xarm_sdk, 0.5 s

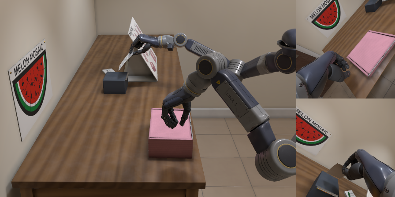R 732 -483 982, 73 -3 -68, 68 -4 73, 0, tips 16 42 122, 17 53 123, 6 45 63, -10 43 56, -22 42 51. L 556 133 943, -9 -4 -99, -92 40 7, 5, tips 15 -36 124, 21 -57 125, 4 -57 125, -13 -57 122, -27 -60 109. Base. Camera 643 1076 1464, 1 -91 -42, -100 -1 -1
right.set_servo_cartesian([732.0, -483.3, 982.0, 133.0, -0.2, 87.2])
right.set_gripper_position(0)
right.move_thumb(15.5, 42.2, 122.3)
right.move_index(16.7, 53.1, 123.5)
right.move_middle(6.5, 45.0, 62.6)
right.move_ring(-10.4, 43.1, 55.5)
right.move_little(-22.1, 41.7, 50.6)
left.set_servo_cartesian([555.5, 133.3, 943.4, 176.0, -4.1, -113.1])
left.set_gripper_position(48)
left.move_thumb(15.2, -36.5, 124.3)
left.move_index(20.9, -56.9, 125.1)
left.move_middle(4.0, -56.8, 125.1)
left.move_ring(-12.7, -57.3, 121.5)
left.move_little(-27.5, -59.9, 109.2)
base.move(0.0, 0.0, 0.0)

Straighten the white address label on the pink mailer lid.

right.set_servo_cartesian([678.7, -381.0, 979.1, 131.7, -0.2, 87.4])
right.move_thumb(17.6, 50.2, 119.3)
right.move_index(17.7, 45.3, 120.3)
right.move_middle(6.4, 44.8, 63.2)
right.move_ring(-10.6, 43.5, 55.4)
right.move_little(-21.6, 41.7, 50.6)
left.set_servo_cartesian([601.5, 62.2, 943.3, 175.9, -3.9, -110.2])
left.set_gripper_position(49)
left.move_thumb(15.3, -36.2, 124.4)
left.move_index(20.9, -56.9, 125.0)
left.move_middle(4.0, -56.5, 124.7)
left.move_little(-27.5, -60.2, 109.2)
base.move(-0.1, 0.1, 0.0)
